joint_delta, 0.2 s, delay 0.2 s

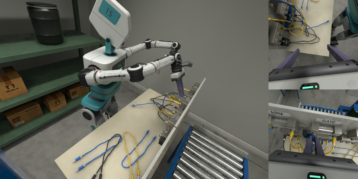R joints 109 -6 -90 51 76 -92 72, 632 14 276, 50 -16 -85, -28 -96 1, 12. L joints 117 58 -101 83 125 -93 -63, 481 282 252, -1 -41 -91, -100 2 0, 128. Torso joints 371. Base. Camera 503 -760 764, -22 78 -59, 92 36 14

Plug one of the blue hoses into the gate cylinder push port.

R494503493497481520501488 L498496499494500500497501
